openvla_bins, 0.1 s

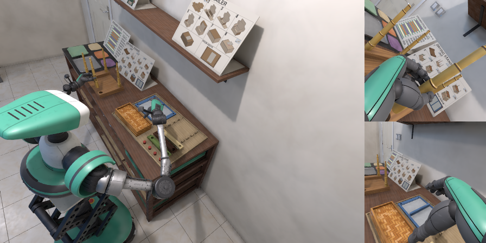R -203 -81 1220, -53 14 84, 28 -90 33, 96, tips 15 -12 123, 21 106 124, 4 106 125, -13 107 122, -28 104 102. L -685 -350 1580, 93 -19 32, 35 71 -60, 19, tips 14 -29 124, 21 -63 125, 4 -63 126, -13 -63 121, -28 -60 110. Base. Camera 1191, 12 -68 -72

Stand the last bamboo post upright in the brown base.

128 128 128 128 128 128 255 128 128 128 128 128 128 128 128 128 128 128 128 128 128 128 130 131 133 128 128 128 10 128 128 128 128 128 128 128 128 128 128 128 128 128 128 128 128 128 128
